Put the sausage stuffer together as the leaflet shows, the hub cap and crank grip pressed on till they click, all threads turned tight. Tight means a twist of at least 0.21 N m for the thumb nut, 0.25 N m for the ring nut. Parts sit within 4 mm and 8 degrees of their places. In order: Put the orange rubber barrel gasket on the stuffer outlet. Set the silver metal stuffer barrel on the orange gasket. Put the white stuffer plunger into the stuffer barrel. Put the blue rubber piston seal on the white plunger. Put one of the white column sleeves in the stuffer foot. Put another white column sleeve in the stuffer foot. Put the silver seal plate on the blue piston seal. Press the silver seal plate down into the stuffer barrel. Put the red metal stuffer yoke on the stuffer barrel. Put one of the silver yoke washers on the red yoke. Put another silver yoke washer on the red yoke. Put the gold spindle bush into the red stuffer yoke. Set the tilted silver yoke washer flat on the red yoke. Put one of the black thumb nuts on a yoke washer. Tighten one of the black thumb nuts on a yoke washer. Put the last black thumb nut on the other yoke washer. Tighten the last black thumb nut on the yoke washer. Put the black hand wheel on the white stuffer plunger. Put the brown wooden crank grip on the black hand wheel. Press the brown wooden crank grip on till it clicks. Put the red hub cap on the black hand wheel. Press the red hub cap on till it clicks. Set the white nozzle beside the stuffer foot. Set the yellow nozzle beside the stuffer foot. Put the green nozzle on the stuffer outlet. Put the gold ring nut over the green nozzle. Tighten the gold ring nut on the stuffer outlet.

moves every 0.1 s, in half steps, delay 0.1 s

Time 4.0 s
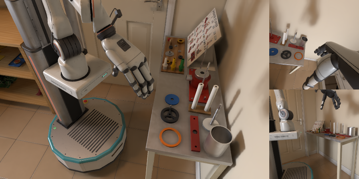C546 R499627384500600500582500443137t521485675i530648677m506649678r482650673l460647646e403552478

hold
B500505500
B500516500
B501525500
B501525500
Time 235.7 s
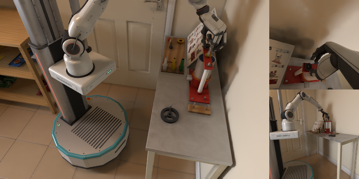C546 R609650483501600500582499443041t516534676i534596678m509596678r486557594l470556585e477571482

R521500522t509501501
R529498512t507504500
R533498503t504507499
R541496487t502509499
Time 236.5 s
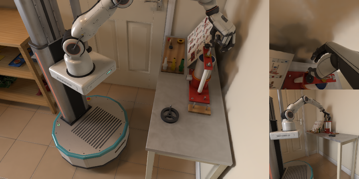C546 R617651477500600500582500442035t523539676i534596678m509596678r486557594l470556585e484578480

R445496508
R462500536
R476500537t501497501
R490500535t503495501
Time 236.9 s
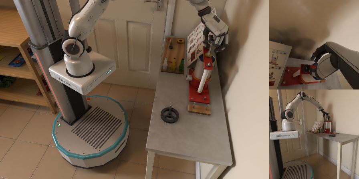C546 R609650479501600500582499442035t517540676i534596678m509596678r486557594l470556585e476571480

R500500536t505495501
R512500533t507497501
R521500525t508501500
R529500512t507504500
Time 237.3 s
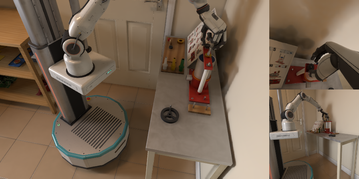C546 R611650486501600500582500442045t521530677i534596678m509596678r486557594l470556585e479573483

R533500500t505507499
R541498487t503508499
R545498472t500510498
R515498448t497509498
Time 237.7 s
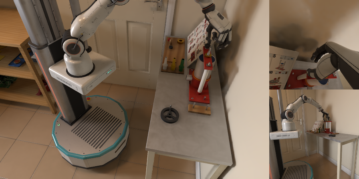C546 R618650485500600500582500442040t526535677i534596678m509596678r486557594l470556585e484578483

R471498434t496501500
R447492464t497498501
R445496508t498497501
R460500537
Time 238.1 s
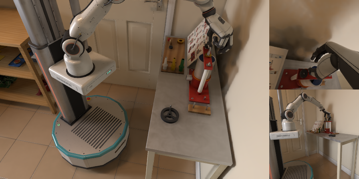C546 R611650476501600501582499442035t521540676i534596678m509596678r486557594l470556585e478572479

R475500539
R489500537t503492501
R499502537t505490502
R500504536t508491502
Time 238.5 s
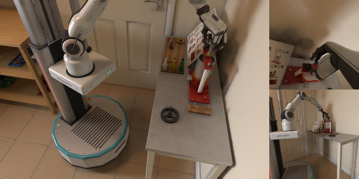C546 R609649483501600500582499443038t515537676i534596678m509596678r486557594l470556585e476571482

R496504528502500501500t510495501
R495502519500486500500t508499501
R495496503500470500500t500503500
R495496496500458500500t497504499
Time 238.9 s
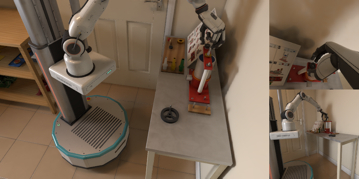C546 R608650487500600500588500452042t525533677i534596678m509596678r486557594l470556585e475570482

R497498498501454498500t497503499
R497498498503452500500
R496498499503450500500
R497498498501450498500
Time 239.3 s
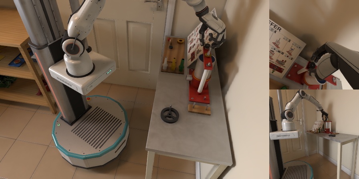C546 R608651487500600500599500486039t522536676i534596678m509596678r486557594l470556585e473568477

R497498498501452498500
R498498496503452500500
R498498496503452500500
R497498498501452498500
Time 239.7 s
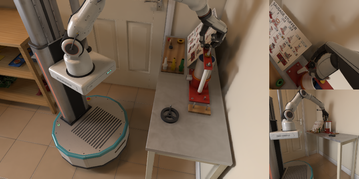C546 R608651486500600499598500522039t522536676i534596678m509596678r486557594l470556585e474569473

R497498498503452500500
R497498498503454500500
R498498499503460500500t500501500i500499500m500499500
R498498499503474500500t500504500i500496500m500495500
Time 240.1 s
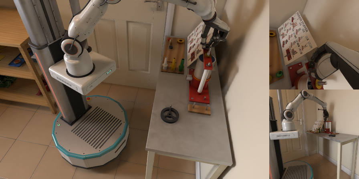C546 R607651486501600499585500553038t522536676i534596678m509596678r486557594l470556585e479573469

Ri500496500
R497498500502498501500t499504500i500496500m500495500
Rt499504500i500496500m500495500
Rt500499500i500496500m500495500
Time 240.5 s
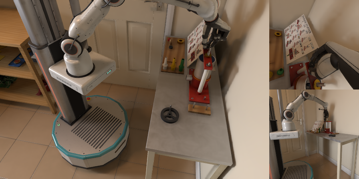C546 R608651486500600500582500557028t521540677i534590678m509589678r486557594l470556585e480574469

Ri500495500m500495500
Ri500495500m500495500
Rt500502500i500499500m500499500
Rt501512497i499496498m500496497r500501498l500500498
Rt502521495i498492497m500492496r500500496l500500496
Rt502525493i498489496m500489495r500500496l501500496
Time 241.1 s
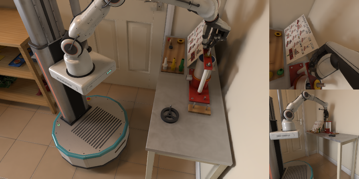C546 R608651486500600500582500557023t521541676i534587678m509585677r486557592l470556583e480574469

Rt502523493r500500496l501501496
Rt502522494i498488497r500500496l501501496
Rt501516496i499491498m499492497r500501496
Rr499501496l500501497
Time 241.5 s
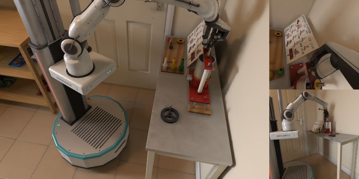C546 R608651486500600500582500557022t521542676i534586678m509584677r486557587l470557578e480574469

Rr499501496l500501497
Rr499501496l500501497
R496496499500512500500
R496498499500528500500t502517496r500502498l500501498
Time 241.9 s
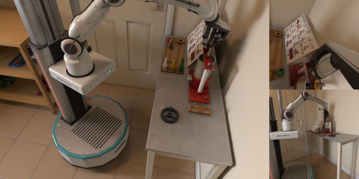C546 R608651486500600500583500556022t521542676i534586678m509584677r486558582l469558574e480573469

R496498499498538499500t502518495i498491497r500502498
R496498499498540499500t504520494i497490496m500491496
R497496498498538499500t505521494i497489496r499502499
R497496498498538499500t507521494m500490496
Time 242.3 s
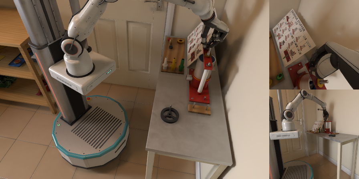C546 R607651486500600501595500531021t518543676i534586678m509584677r486560580l469559573e475569472

R497496498498538499500t507522494i497488496
R497496498498538499500
R498496499497540500500t507523493m499489496
R497496498499540502500
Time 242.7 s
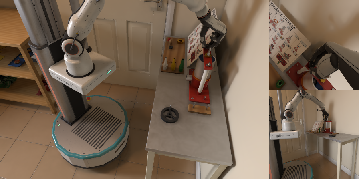C546 R607651486501600501600499503021t519543676i534586678m509584677r485561580l469559573e472567475

R497496498500540500500
R498496496498540499500
R498496496497538500500
R498496496499540502500t510523493i497488496m500490495
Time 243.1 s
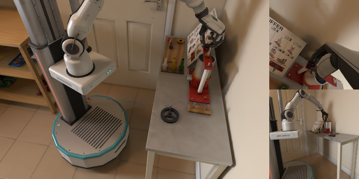C546 R607651486501600501597499474020t517543676i534585678m508583678r485561580l469559573e472567478

R497496495499540502500
R497496495497540500500
R497496498498528499500
Rt510524493m499494498
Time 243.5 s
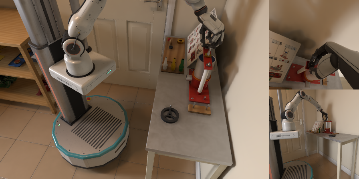C546 R607651485501600500586499449019t518543676i534586678m509580676r485561580l469559573e474569481

hold
hold
R499498502500516503500
R499498502502532501500
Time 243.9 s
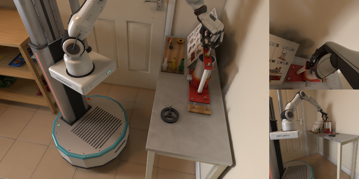C546 R607651485501600500584499446018t519543676i534586678m508579676r485561580l469559573e475570482

R498498503500540500500
R498496503500540500500t513524492i497487495m500497498
R500496503500540500500
R500496503499540502500
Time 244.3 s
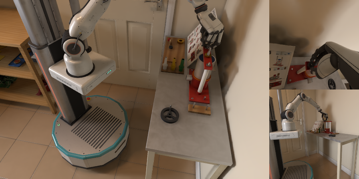C546 R606651485501600500566500424016t515545675i534585677m508578675r485561580l469559573e480575486

R499496502500538503500t518523493m500497499
R499496502502536501500
R499496502500524500500t520523493
hold
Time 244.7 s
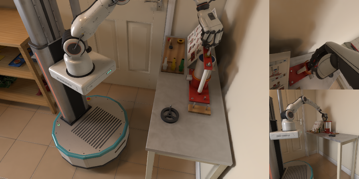C546 R606651485501600500544500410016t513545675i534585677m508579676r485561580l469559573e486581489

hold
R500496503502502501500
R502496504i498485495m501500500
hold
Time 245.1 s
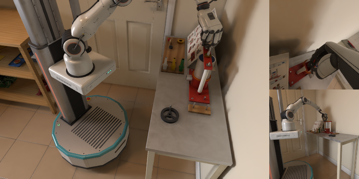C546 R606651485501600500542499409015t514545675i533586677m508577675r485561580l469559573e486582489

Rt515518495i498489496
Rt505506499i499496499m499500500
Rt500499500i499501500
Rt501499500i500501500m499501500
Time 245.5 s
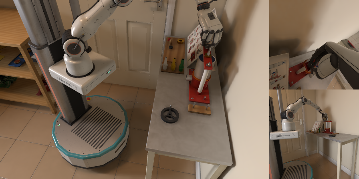C546 R606651485501600500542499409017t512544675i533586678m508578675r485561580l469559573e486582489

Rt502499500i500502500m500502500
Rt503499500i500503500m500503500
Rt504495500i500506500m500508500r500499502l500499502
Rt508493501i500507500m501517501r500500505l500500504
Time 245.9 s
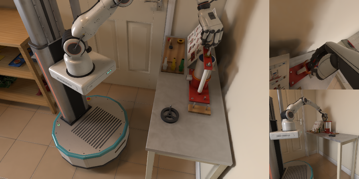C546 R607651485501600500542499409026t513540675i533590678m508582675r485561580l469559573e487583489

Rt510493501m501515502r500499506l500499505
Rt506498501m501508502r501495506l501499505
Rt502502500i500501500r501496506l502497505
Rr500499507l501498504
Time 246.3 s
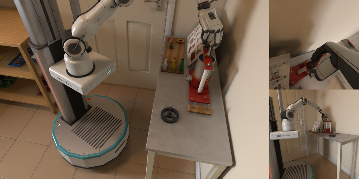C546 R607651486501600500542500409040t522535676i533595678m509597678r486556589l469557580e487583489

Rt499502500l501498504
Rl500500503
hold
R497498500500496500500
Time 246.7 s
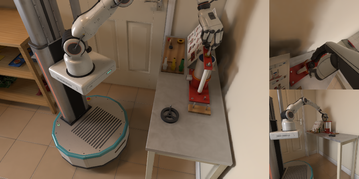C546 R607651486501600500542500409038t521537676i533596678m509597678r486557594l469556584e487583489

R498498499500480500500
R497496498500464500500l501500500
R497494498500454500500
R497496500501448498500
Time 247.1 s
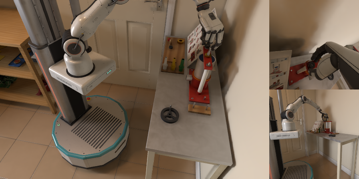C546 R607651485500600500562500421038t521537676i533596678m509597678r486557594l470556584e481576486

R497498500501446498500
R498496499501446498500
R498494499502448497500
R498496499502448497500
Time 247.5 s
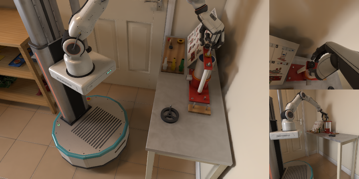C546 R607651486499600500588500452038t521537676i533596678m509597678r486557594l470556584e475570481

R496496499501448498500
R498496499501448498500
R500494497502452497500
R500496497502458497500t500502500i500499500m500498500
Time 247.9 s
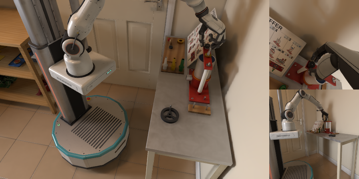C546 R607651486500600500599500489038t521537676i533596678m509597678r486557594l470556584e472567477

R497496498501476498500t500504500i500496500m500495500
Rt500504500
Rt500504500i500496500m500495500
R498498499t500499500i500496500m500495500
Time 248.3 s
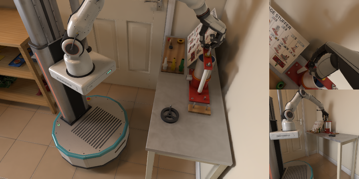C546 R607651486500600500600500499031t521540676i533592678m509592678r486557594l470556584e472567475

Rm500495500
Ri500496500m500495500
Ri500496500m500495500
Ri500496500m500495500
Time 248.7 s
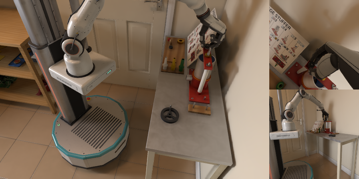C546 R607651485500600500600500499026t521539676i533587678m509585678r486557594l470556584e472567475

R497498500500498500500i500501500m500495500
Rt501509498i499497499m500497498r500500499l500500499
Rt502518496i499492498m500493496r500500496l500500496
Rt502522494i499490497m499491495l501501496
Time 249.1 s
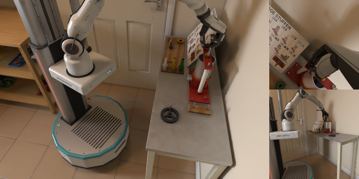C546 R608651485500600500600500500023t521540676i533586678m509583678r486557593l470556584e472567475

Rt502516496i499492497m499493496r500500496l501501496
R497496500t502516496i499491497m500491496r500500496l501501497
Rm500492497r500501496l501501497
Rr500501496l500501497
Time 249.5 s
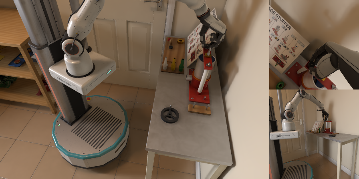C546 R607651485500600500600500500021t521542676i534586678m509582677r486557587l470557578e472567475

R497496500501504498500t502520495i498489497m499491496r500501496l500501497
R497496500500516500500t502523493i497488496m499490495r500501496l500501497
R494496501500530500500t503524493m500489495r500501496l500501497
R496498499500538500500i497487496r499501497
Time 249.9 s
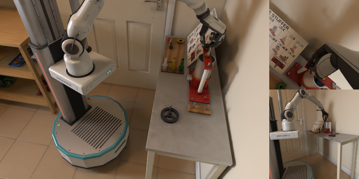C546 R607651485500600501599500488020t519543676i534586678m508582677r486559582l469559574e472567476

R496496499500540500500r499502498
R496496499497540500500
R496498499497540500500t509523494r500502499l500500499
R496498499499540502500t511523494m499488495
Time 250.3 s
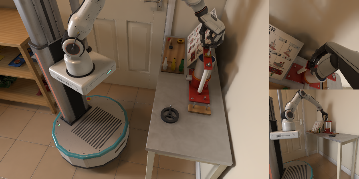C546 R607651486501600501592499460020t514543675i534585678m509583678r486560580l469559573e473568480

R494496498499540502500t514523494
R495498496499542502500
R497496500500538500500
R499496504500522500500t514523493i497486495m499494497
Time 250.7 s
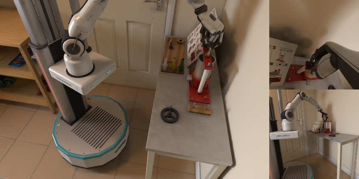C546 R606651485501600501576500435017t515544676i534585678m509578676r486561579l468559572e476571483

hold
hold
hold
R499496504500516500500t515523493m500496498
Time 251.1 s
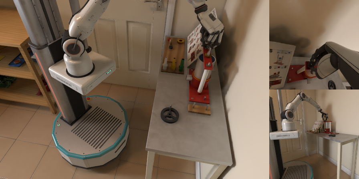C546 R606651485501600501574500433016t516544675i533585678m508577676r486561579l468559572e477572484

R499496504500532500500
R499496504499538502500
R499496504499540502500t517522493i497485494m500496499
R499496504500540500500
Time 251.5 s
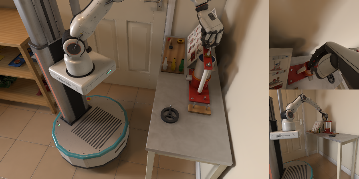C546 R606651485501600500554500416016t515545675i534585678m508578676r486561579l468559572e483578487

R499496504500538500500
R500496503500524500500t520522493i497484494
hold
hold
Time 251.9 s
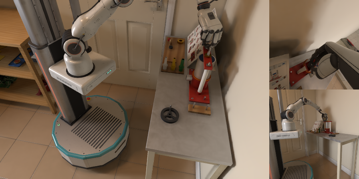C546 R606651485501600500539500408016t514545675i534585678m508579677r486561579l468559572e487583489

Rt515517496i497488496m500496499
Rt505506499i499496499m500499500
Rt500499500i500501500m500501500
Rt501499500i500501500m500501500
R499498502t502498500i500502500m500502500
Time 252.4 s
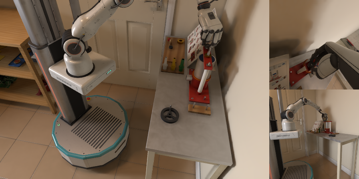C546 R606651485501600500539500408018t512544675i535587678m508580677r486561579l468559572e487584489

Rt502498500i500502500m500503500
Rt503495500i499506500m500508500r500499502l500499502
Rt506492501i499507500m501515500
Rt508493501m501514501r500497508l501497507
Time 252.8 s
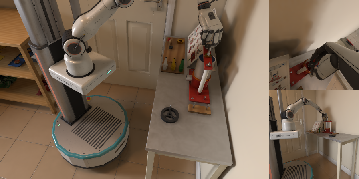C546 R606651486501600500538500408028t515539675i534591678m508586677r486560581l468558573e488584489

Rt505498501m501507501r500498506l501499505
R497496500500496500500t502503501m500500501l502497505
R497498500500480500500r500498505l502498504
R497498500500462500500m500499500l501499504
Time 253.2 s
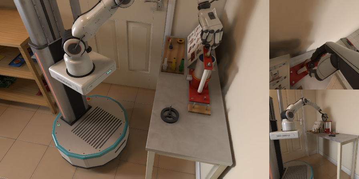C546 R607651486501600500542500409038t521536677i534595678m509596678r486558587l470555580e486582489

R498498499500452500500r500500503
R497496500501446498500r500500502l500501502
R497498500501446498500r500501502l500501502
R497496500501446498500
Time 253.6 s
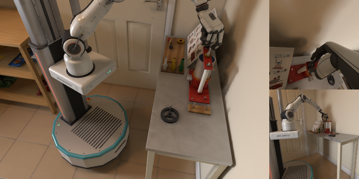C546 R607651486500600500568500426036t521538677i534595678m509595678r486557592l470555583e480575485

R499498502501446498500
R498498499501444498500r500500501
R497498500501446498500
R498498499502448497500
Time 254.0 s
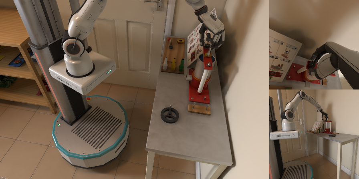C546 R607651486499600499593500464036t521538677i534595678m509595678r486557594l470556585e473568479

R500496500502450497500
R498496499502456497500t500504500i500497500m500497500
R498496499503474500500t500506500i500495500m500495500
R498498499503492500500t500506500i500495500m500495500
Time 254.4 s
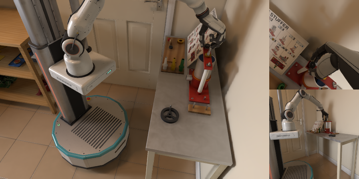C546 R607651486500600499600500498033t521540677i534593678m509593678r486557594l470556585e472567476

Rt500500499i500495500m500495500
Ri500495500m500495500
Ri500495500m500495500
Rt500501500i500494500m500495500
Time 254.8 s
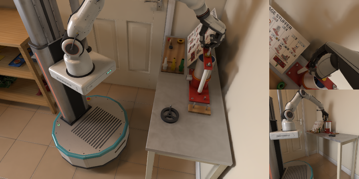C546 R607652486500600500600500500026t521539677i534587678m509586678r486557594l470556585e472567475

Rt500501500i500499500m500495500
Rt501512498i499495498m500495498r500500498l501500499
Rt502525493i497489496m499491495r500500496l501500496
Rt503534489i497484494m499486492r500500496
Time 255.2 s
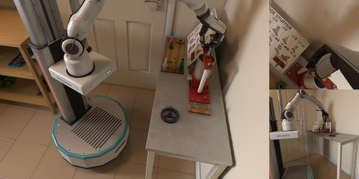C546 R608652486500600500600500499022t521541677i534585678m509584678r486557592l470556583e472567475

Rt504532489r500500496l501501496
Rt504532489i497483494m499485493r500500496l501501496
Rr500500496
Rr500501496l500501497
